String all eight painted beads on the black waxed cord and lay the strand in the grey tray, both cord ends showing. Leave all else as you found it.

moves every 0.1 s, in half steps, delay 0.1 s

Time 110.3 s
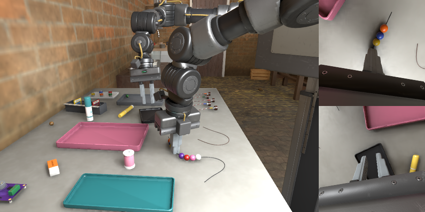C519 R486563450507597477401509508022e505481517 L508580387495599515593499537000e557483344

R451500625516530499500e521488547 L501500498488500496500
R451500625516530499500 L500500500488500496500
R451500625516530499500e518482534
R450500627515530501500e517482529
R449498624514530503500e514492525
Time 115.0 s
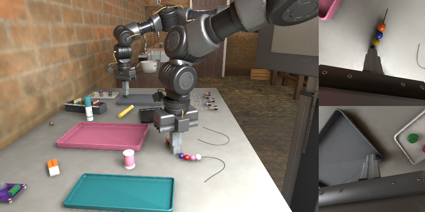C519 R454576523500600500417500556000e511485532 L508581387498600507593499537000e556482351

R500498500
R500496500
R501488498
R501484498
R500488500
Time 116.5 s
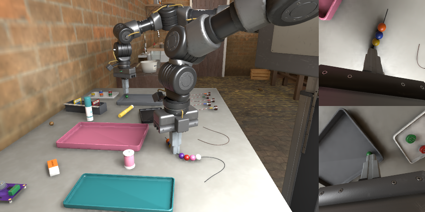C519 R454574523500600500415500553000e511483532 L508581387498600507593499537000e556482351

R501490498491400495500
R503494499489398494500e489504483
R504498500488400496500
R504502500487402500500e493508487
R502500501487408502500
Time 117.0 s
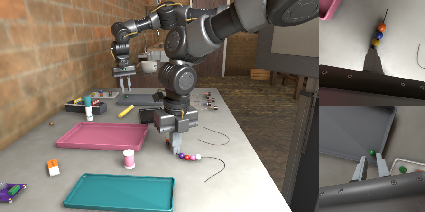C519 R455572523506600494406504466023e509482528 L508581387498600507593499537000e556482351

R504502502495440502500
R500500500499478502500
hold
hold
hold
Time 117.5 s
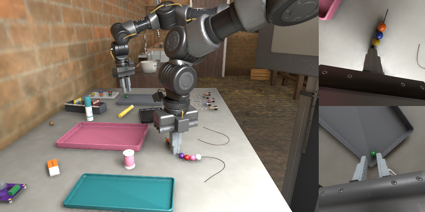C519 R455572523509599492437500422023e508482526 L508581387498600507593499537000e556482351

hold
R502506501515500515497
R501510498528500533500
R497508496535500545500e540504575
R497506496539500550500
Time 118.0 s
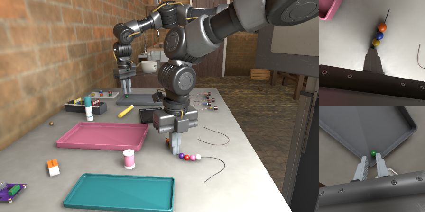C519 R455574523502600500437501422020e512480534 L508581387498600507593499537000e556482351

R497508496536502544500
R497514492519500524500
R500518496
R500518500
R499512502
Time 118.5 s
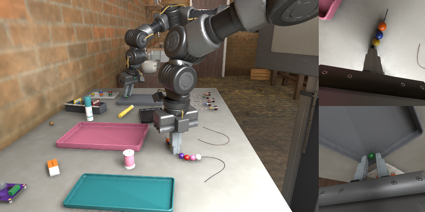C519 R455577522470592525437500423020e515483540 L508581387498600507593499537000e556482351

R502506501
R503502499500500500490
hold
R500500500
hold
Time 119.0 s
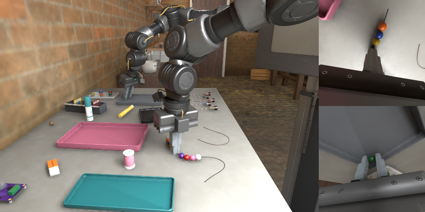C519 R455579522470592525437500423019e515484539 L508581387498600507593499537000e556482351

R501490498
R505466491
R510442476499502502500
R520426454495508502500
R532432429491512500500
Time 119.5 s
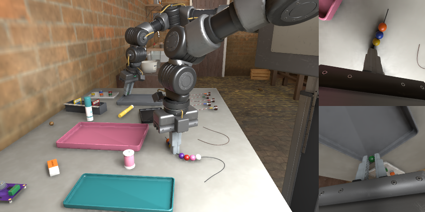C519 R456572520470592524436499423015e516481540 L508581387498600507593499537000e556482351

R545462401486514497500e484474467
R554488379480516492500e478486459
R558500372472516488500e478494459
R559502369467518485500e482498466
R561502370465518484500e485504472
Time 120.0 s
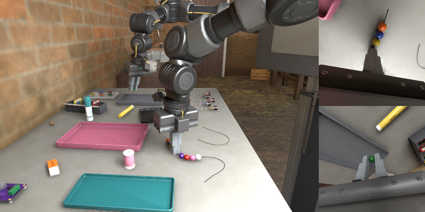C519 R466563497474595515428492431015e512476533 L508581387498600507593499537000e556482351

R561502370462520482500e486514475
R562502368461520480500e488516480
R560500367460520477500e487518473
R560500367461520475500e486524470
R560498367463518476500e485530472
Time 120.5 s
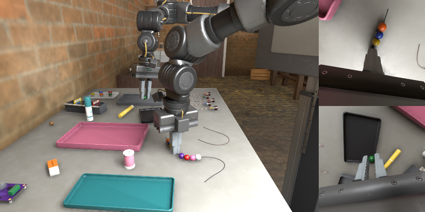C519 R482563463490599487415484449015e508478526 L508581387498600507593499537000e556482351

R559498369466518475500e484532467
R559508373467518476500e485538459
R554530384473516479500
R545550406479514480500
R527564440484514483500
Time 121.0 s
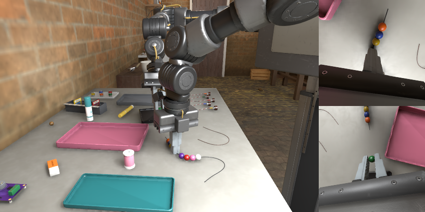C519 R499565426506590457405492470015e504488515 L508581387498600507593499537000e556482351

R513564471490512488500
R506548488495508493500
R505528494
hold
R501502498
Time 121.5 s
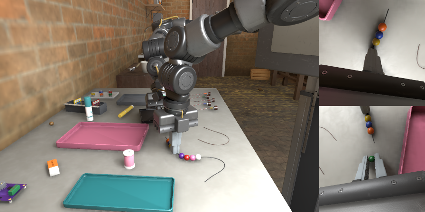C519 R503578418511586450402500478015e504500511 L508581387498600507593499537000e556482351

hold
hold
R494500499500494500500
R488500496500488500500
R485498494500484500500
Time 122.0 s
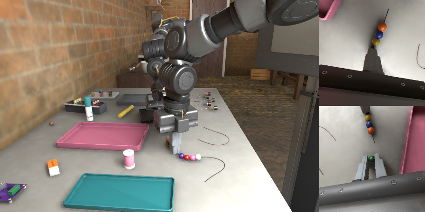C519 R503579417512586450403500477015e504500510 L508581387498600507593499537000e556482351

R488498494500484500500
R493500496
hold
hold
hold
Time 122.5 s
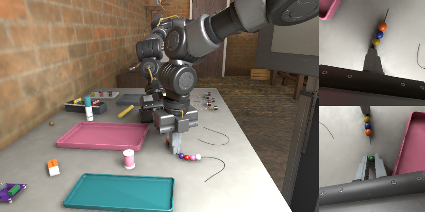C519 R500579416517586451406500467015e503499507 L508581387498600507593499537000e556482351

hold
R501500498505500503500
R500502496512502504500
R501502489520502506500
R500502487525504508500
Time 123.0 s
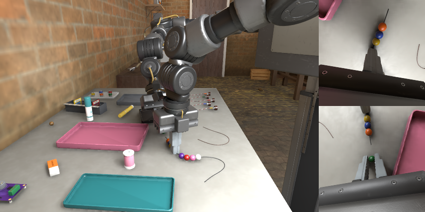C519 R500579416515588454405500468015e503498505 L508581387498600507593499537000e556482351

R500500487527506509500
R502500488527506509500e493470427
R502500492521504507500
R501498494516502504500
hold
